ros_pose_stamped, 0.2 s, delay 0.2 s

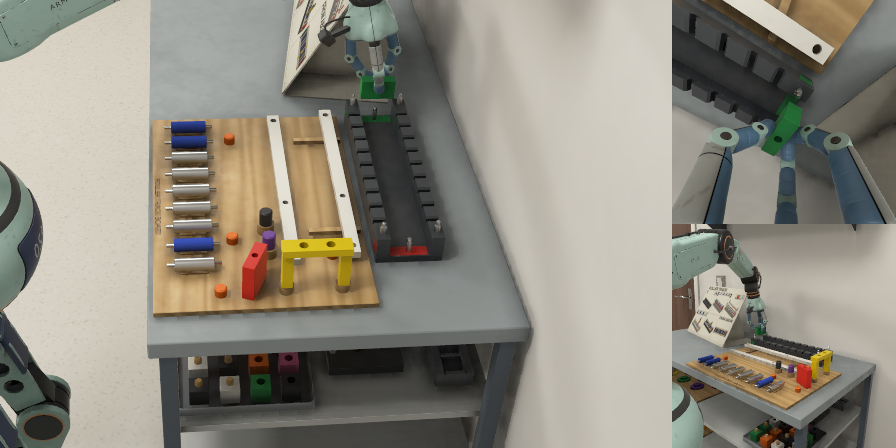R 655 306 949, 18 -8 -98, 1 100 -8, 12, tips 0 -19 147, 7 9 143, -6 9 143. Base. Camera 340 -1303 1951, 13 77 -63, 99 -11 6
pose: {position: {x: 0.6549, y: 0.3056, z: 0.9488}, orientation: {x: 0.002, y: 0.995, z: -0.041, w: 0.092}}
gripper: {position: 0.0119}
thumb: {thumb_x: 0.0000, thumb_y: -0.0193, thumb_z: 0.1475}
index: {index_x: 0.0065, index_y: 0.0093, index_z: 0.1435}
middle: {middle_x: -0.0062, middle_y: 0.0093, middle_z: 0.1432}
base: {forward: 0.0000, left: 0.0000, turn_left: 0.000}

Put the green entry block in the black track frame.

pose: {position: {x: 0.6547, y: 0.3052, z: 0.9328}, orientation: {x: 0.002, y: 0.995, z: -0.045, w: 0.094}}
gripper: {position: 0.0000}
thumb: {thumb_x: 0.0000, thumb_y: -0.0025, thumb_z: 0.1396}
index: {index_x: -0.0016, index_y: -0.0002, index_z: 0.1370}
middle: {middle_x: 0.0011, middle_y: -0.0002, middle_z: 0.1369}
base: {forward: -0.0001, left: -0.0001, turn_left: 0.000}
